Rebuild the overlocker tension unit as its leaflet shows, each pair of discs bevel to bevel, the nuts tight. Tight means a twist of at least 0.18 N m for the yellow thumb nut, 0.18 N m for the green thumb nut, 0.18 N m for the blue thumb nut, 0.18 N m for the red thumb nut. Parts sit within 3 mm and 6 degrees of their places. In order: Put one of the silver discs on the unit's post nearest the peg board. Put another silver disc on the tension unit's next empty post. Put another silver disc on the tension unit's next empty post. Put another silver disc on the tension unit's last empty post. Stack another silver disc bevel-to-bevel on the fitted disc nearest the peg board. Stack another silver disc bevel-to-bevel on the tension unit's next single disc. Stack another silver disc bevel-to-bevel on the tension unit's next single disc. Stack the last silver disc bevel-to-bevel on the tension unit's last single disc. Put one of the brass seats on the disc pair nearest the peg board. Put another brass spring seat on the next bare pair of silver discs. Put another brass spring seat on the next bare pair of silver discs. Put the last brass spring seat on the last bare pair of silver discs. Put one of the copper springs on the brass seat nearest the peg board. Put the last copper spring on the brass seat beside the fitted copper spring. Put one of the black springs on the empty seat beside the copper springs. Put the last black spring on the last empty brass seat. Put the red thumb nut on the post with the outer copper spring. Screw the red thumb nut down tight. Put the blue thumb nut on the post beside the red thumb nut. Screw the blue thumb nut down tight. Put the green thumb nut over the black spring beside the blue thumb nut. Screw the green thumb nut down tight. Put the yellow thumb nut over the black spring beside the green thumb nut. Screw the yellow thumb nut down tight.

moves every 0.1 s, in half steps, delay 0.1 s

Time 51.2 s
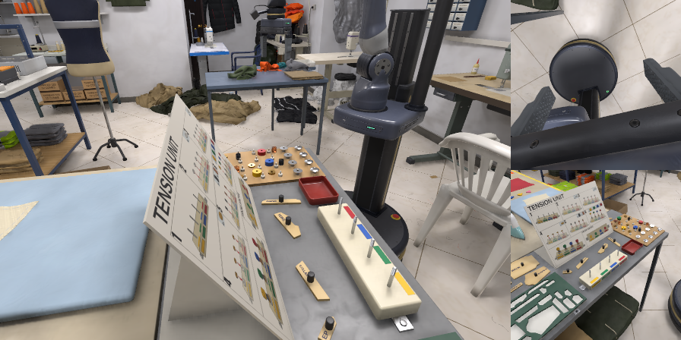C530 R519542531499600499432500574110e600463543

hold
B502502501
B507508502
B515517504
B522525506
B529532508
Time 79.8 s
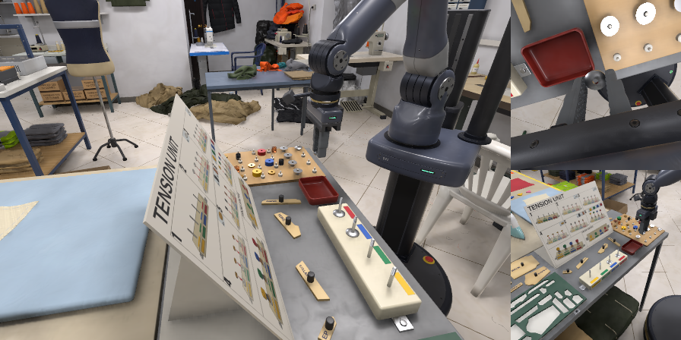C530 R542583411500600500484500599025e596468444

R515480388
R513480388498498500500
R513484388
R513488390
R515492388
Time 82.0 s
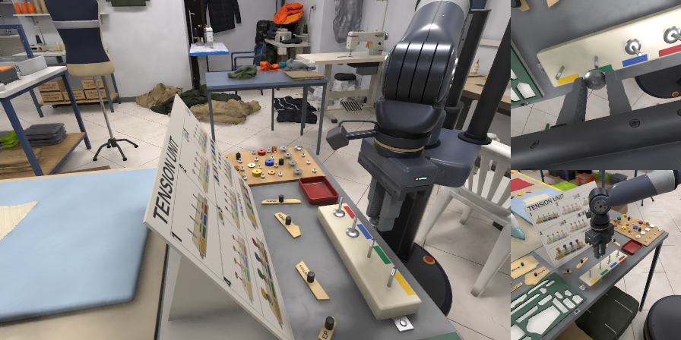C530 R551577339501600500482500598025e592488405

R502540504
R500540502
R502534502
R502524502
R500526504
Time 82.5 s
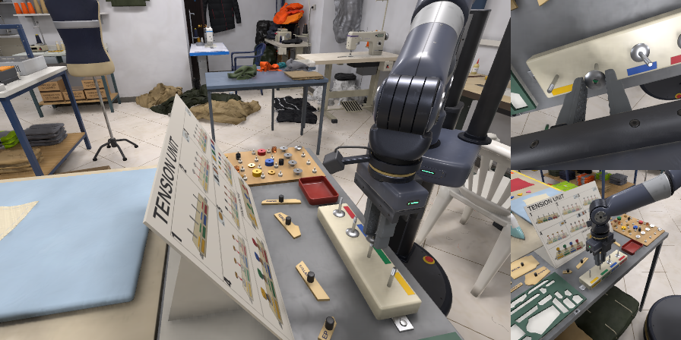C530 R551587339502600499482501598025e591491403

R500538502
R500540502
R502536502
R502524502
R500510502
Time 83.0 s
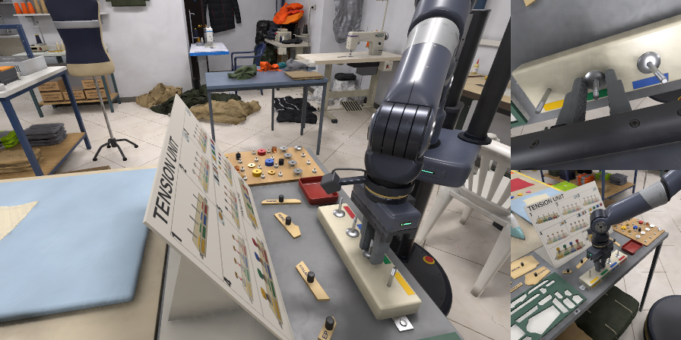C530 R551597339502600499482501598025e589495401

hold
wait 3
R500498502500500500510
R500498502500500500509
hold
hold
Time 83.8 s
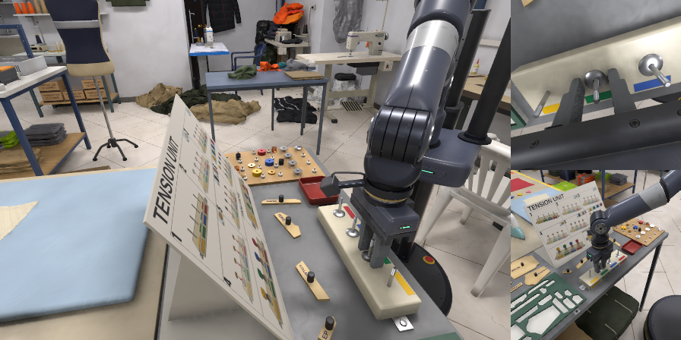C530 R551598339502600500482501598034e589496400

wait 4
R502498504
hold
R500498504
hold
hold
R500480502
R500458502
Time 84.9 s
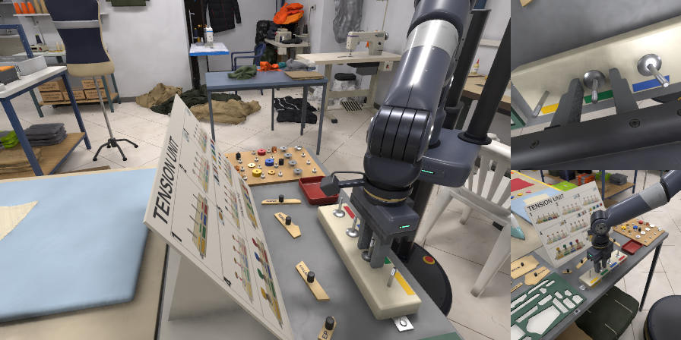C530 R551597339502600500482501598034e589495400

R500430504
R500414510
R496426542
R489456578
R485480602
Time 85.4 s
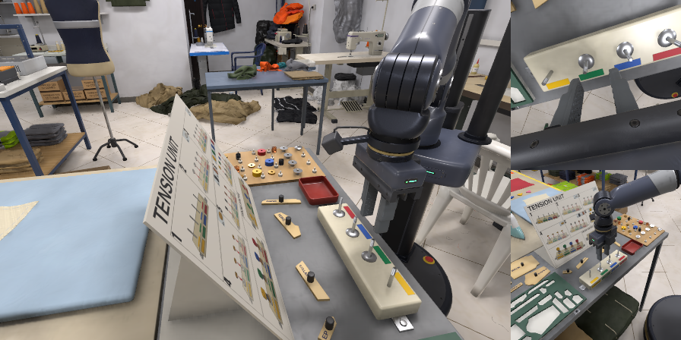C530 R551580345501600499482501598034e592487407

R485494610
R487500612
R487502610
R487506610
R487508610
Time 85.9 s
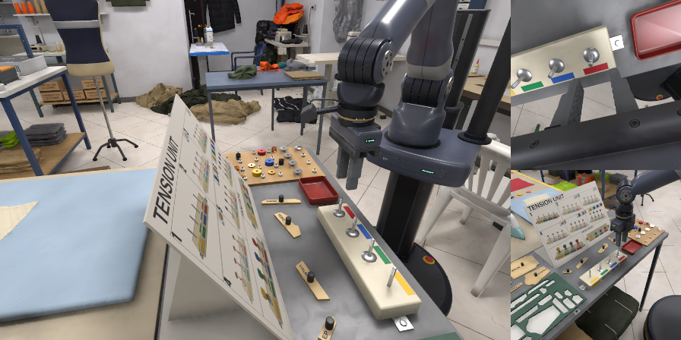C530 R546579374502600499482501598034e594475424

R487512610
R485516610500498502500
R487518608
R487520608
R487520608
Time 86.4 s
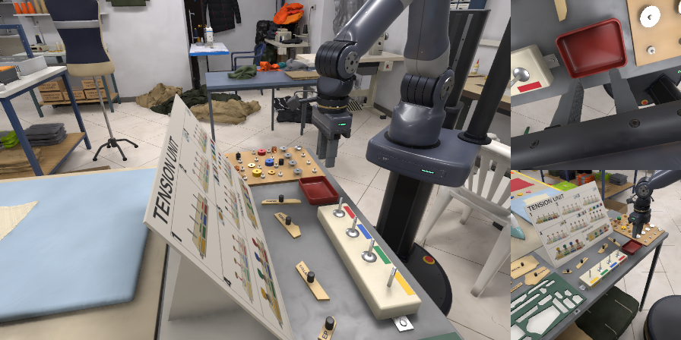C530 R543584404501600498481502598034e595470438

R487520606
R485520608
R485522608
R487520606
R487520604
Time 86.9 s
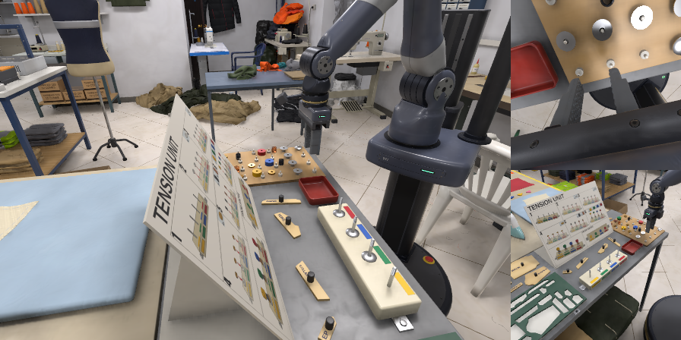C530 R539590432501600498482502598034e593469449

R487518596
R489516582
R491514568
R493510552
R496506536
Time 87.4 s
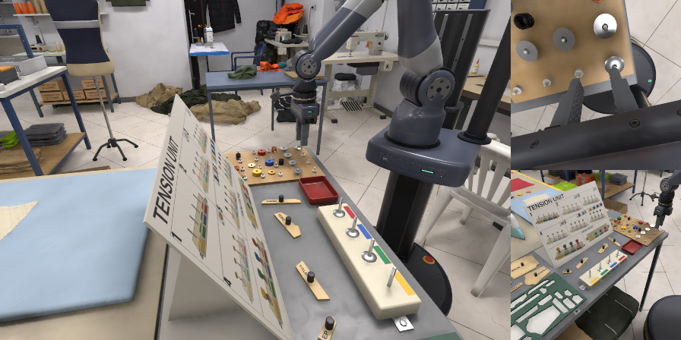C530 R536594455500600499482501598034e588470458

R496504526
R498502516
R498502508500498500500
R500500504
hold
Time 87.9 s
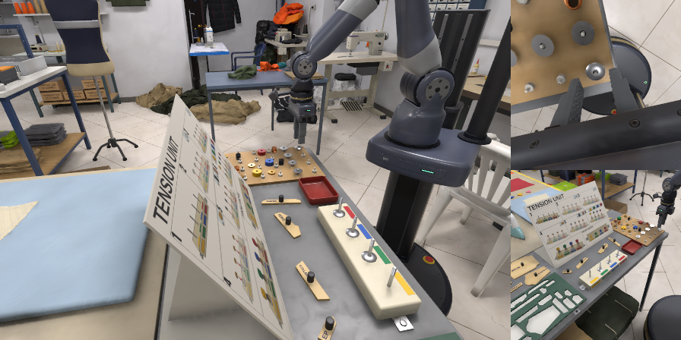C530 R535595460500600499481501598034e587470461

hold
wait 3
R500500498
hold
R500500498
hold
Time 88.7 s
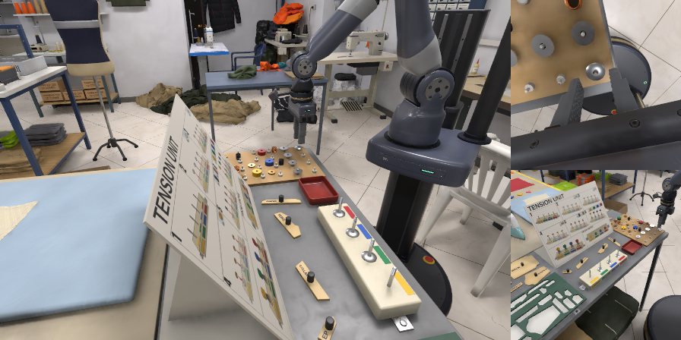C530 R535595460500600499481501598034e587470461

hold
R502510500
R502520500
R502524500
R500524500
R500518500
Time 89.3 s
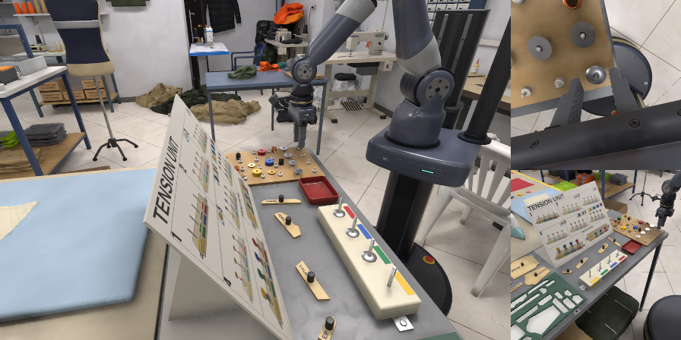C530 R535599460500600499481501598034e584472460

R500510500
hold
hold
R500500502500500500493
hold
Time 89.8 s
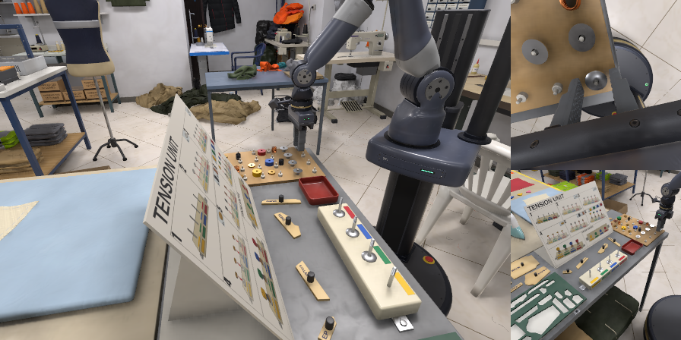C530 R535601460500600499481501598034e582473460

R502500500500500500493
hold
R500498500500500500493
hold
R500500500
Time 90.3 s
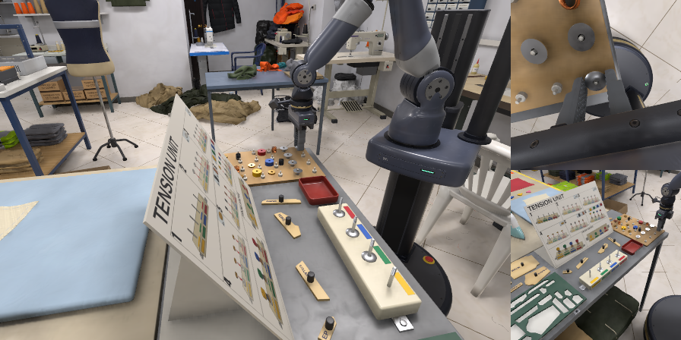C530 R535601460501600499481501598025e582473460

hold
hold
R502482500
R502464498
R502448482
R504442460
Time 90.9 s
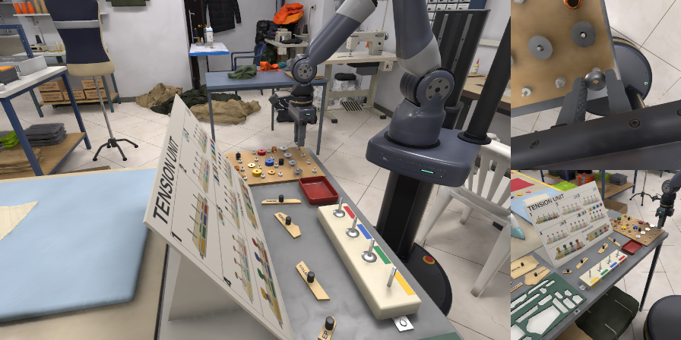C530 R535596459500600499481501598025e585471460

R511454430
R515474408500502500500
R515482396
R513482394
R515482392
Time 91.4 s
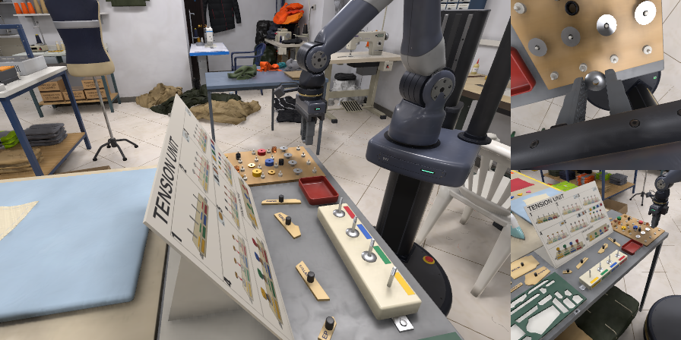C530 R538587437500600500482500598025e594468453

R515484394
R515484396
R513484394500500500500
R513484394
R515484392
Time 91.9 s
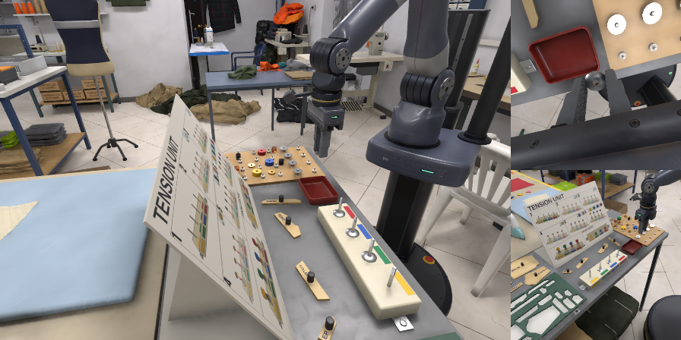C530 R542582408500600500482500598025e596468443

R515484394
R515484396
R513488394
R513492396
R515494394
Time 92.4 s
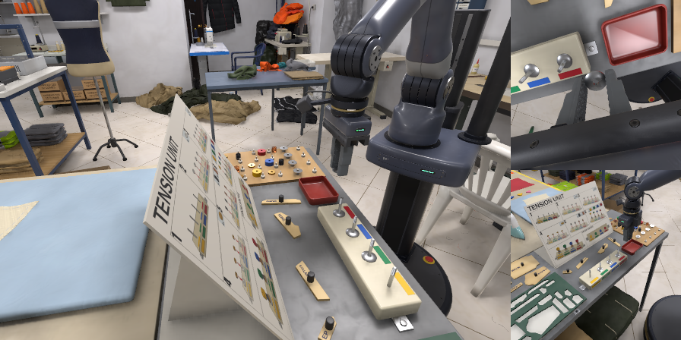C530 R546578379500600500482500598025e595472430

R515496396498502500500
R515496394
R515498394
R515498396
R515498398
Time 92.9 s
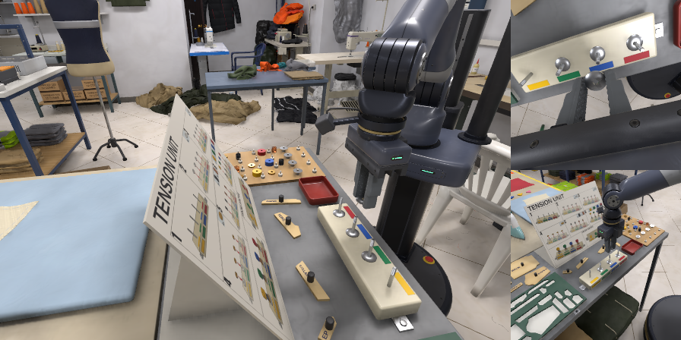C530 R550577350501600500482500598025e593481414

R513496410
R511498422
R509498440
R506498452
R504496468
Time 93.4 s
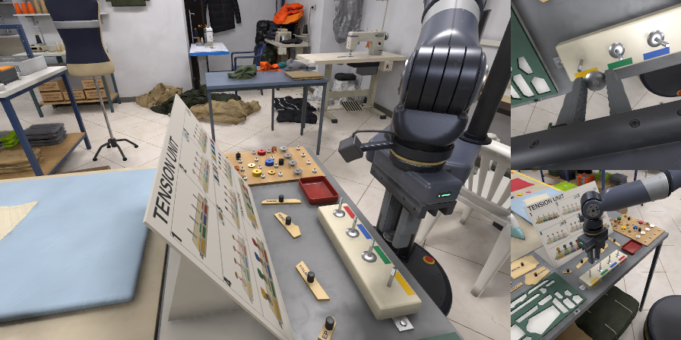C530 R553577329501600500482500598025e592494400

R504498478
R502498488
R500498494
hold
hold
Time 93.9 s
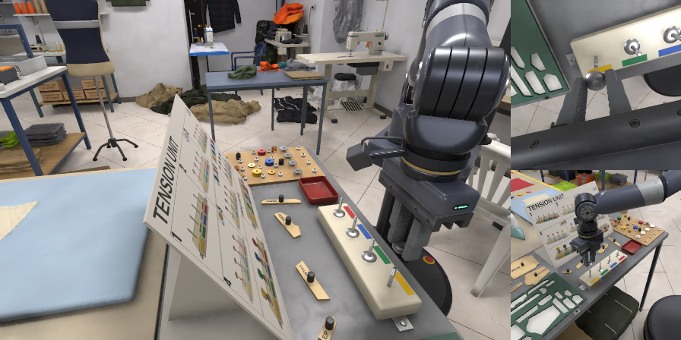C530 R554577324501600500482501598025e592498396

R500498502
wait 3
R500498504
hold
hold
R500498504
hold
hold
R500514504
R500530504
R500542504500500498500
R500544502
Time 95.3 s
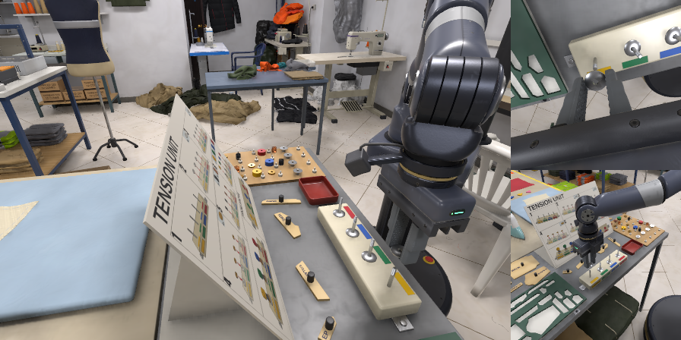C530 R554580324501600500482500598025e592499396

R500534502
R500522504
R500526504
R500536502
R500538502
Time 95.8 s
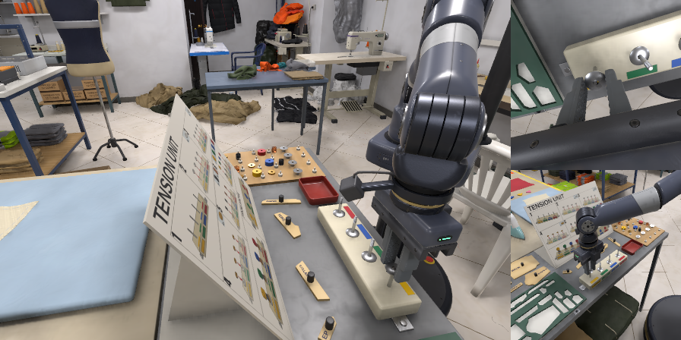C530 R554590324502600500482501598025e591502394

R500536504
R500522504
R500510504
hold
hold
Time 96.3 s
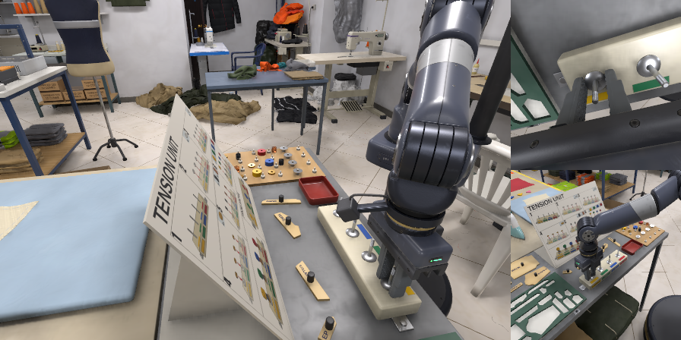C530 R554597324502600499482501598025e590505392

R500498504500500500510
R500498504500500500509
hold
hold
hold
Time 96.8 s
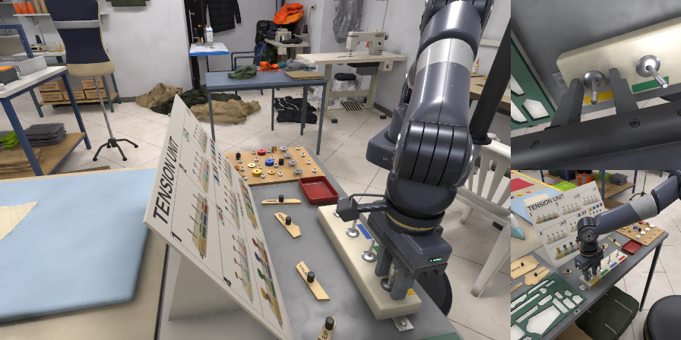C530 R554597324502600500482501598034e590505392

hold
R500480502
R500458502
R500428502
R498414510
R490428544
R479456582
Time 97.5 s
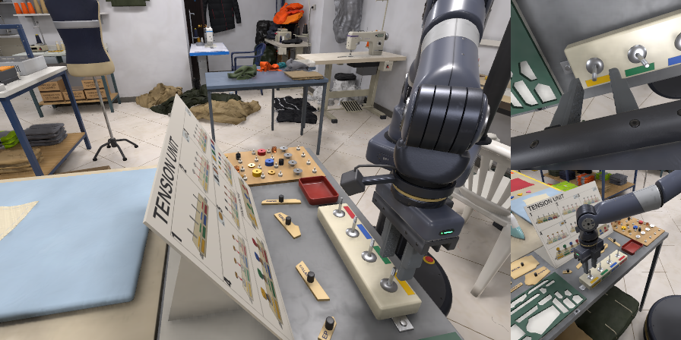C530 R554584325501600499482501598034e591499395

R475480604500498500500
R473494610
R473500612
R473500612
R473500612500498500500
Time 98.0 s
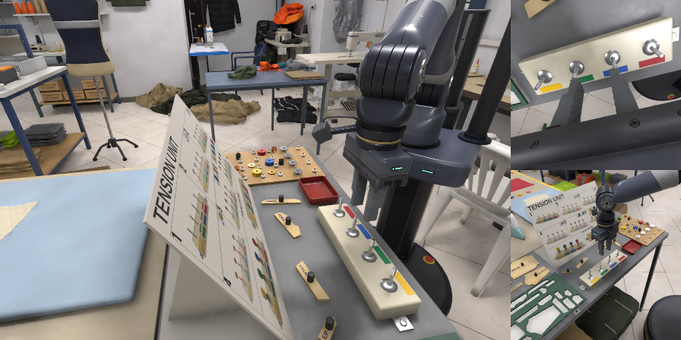C530 R547579350501600499481501598034e591484412

R475502610
R475504610502498500500
R473510612
R473520610
R475528606
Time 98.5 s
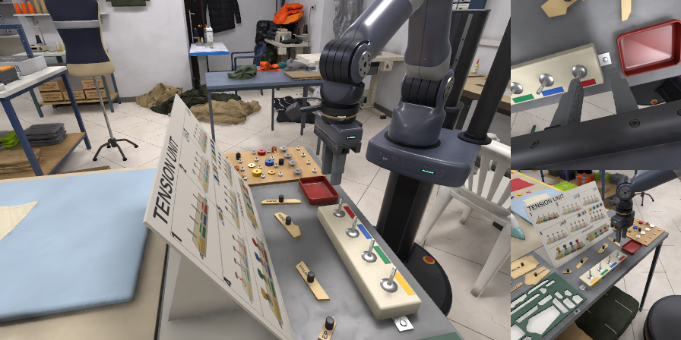C530 R540580380501600499480501598034e591475428

R475534604500498502500
R477538602
R479536594
R481530580
R485524564502498500500
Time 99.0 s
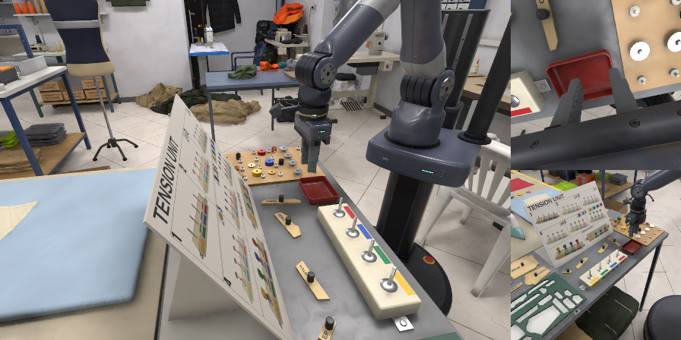C530 R533590407500600499479501598034e586474438

R487520550
R492512536
R494508526
R498504516
R500502510
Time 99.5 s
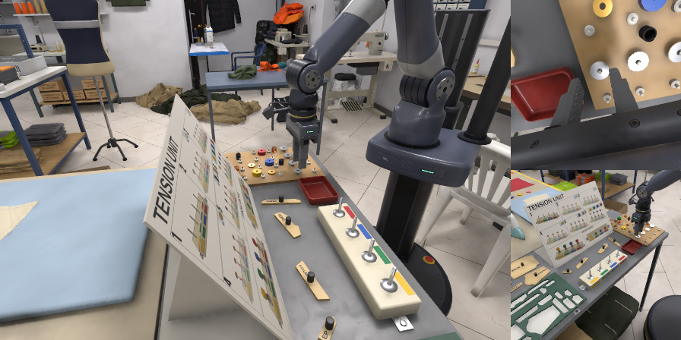C530 R530595420500600499478501598034e583475442

R500500506
R500500502
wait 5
R502500500
hold
hold
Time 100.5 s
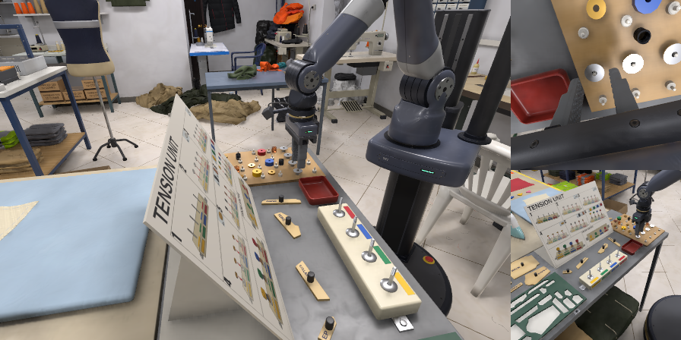C530 R530595421500600500478500598034e582475443

hold
R500508500
R500516500
R500522500
R500522500
R502516500
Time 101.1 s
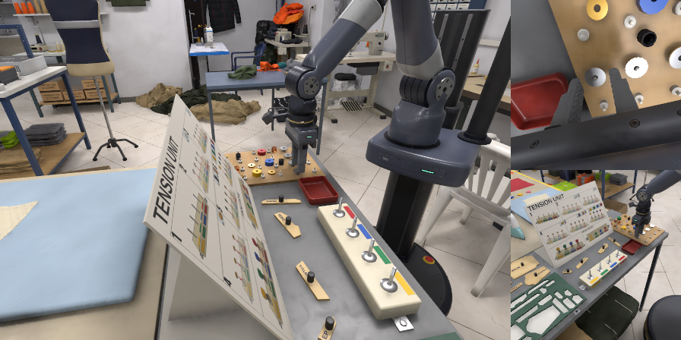C530 R529599421501600500478500598034e580476442

R502508500
hold
R500500502
R500500502500500500493
hold
